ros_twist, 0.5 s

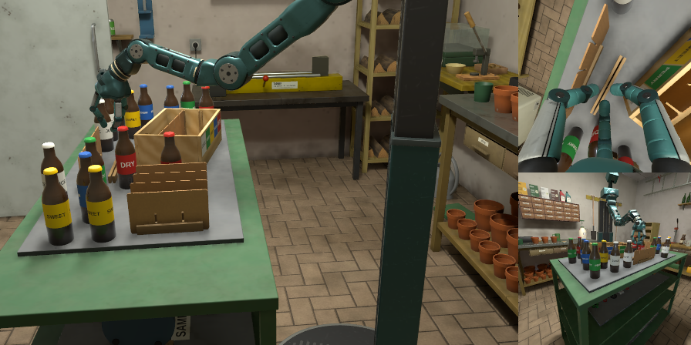R 723 -26 1009, 22 -10 -97, -94 -27 -19, 22, tips 0 -19 152, 16 9 153, -17 10 152. Base. Camera -36 1320 1422, 22 -91 -36, -97 -23 -1

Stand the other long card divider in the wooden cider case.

twist: {linear: {x: 0.075, y: 0.099, z: -0.021}, angular: {x: -0.05, y: -0.11, z: 0.07}}
gripper: {position: 0.022}
thumb: {thumb_x: 0.000, thumb_y: 0.000, thumb_z: 0.000}
index: {index_x: 0.000, index_y: 0.000, index_z: 0.000}
middle: {middle_x: 0.000, middle_y: 0.000, middle_z: 0.000}
cmd_vel: {linear: {x: 0.000, y: 0.000}, angular: {z: 0.000}}
